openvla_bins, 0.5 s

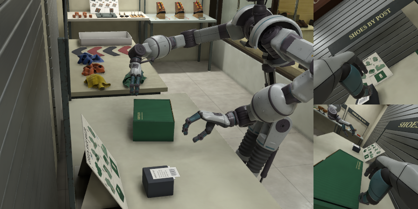R -118 -74 2189, -5 99 14, -10 14 -99, 62, tips 21 17 154, 30 99 154, 6 99 154. L 152 131 1681, -69 71 15, 70 60 38, 45, tips 22 -25 153, 30 -91 154, 6 -91 154. Base. Camera 945, 3 -93 -38

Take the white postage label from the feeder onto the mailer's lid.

146 122 121 139 141 132 134 128 128 128 128 128 128 128 128 128 126 184 72 122 109 158 96 128 128 128 128 128 128 128 128 128 128 128 128
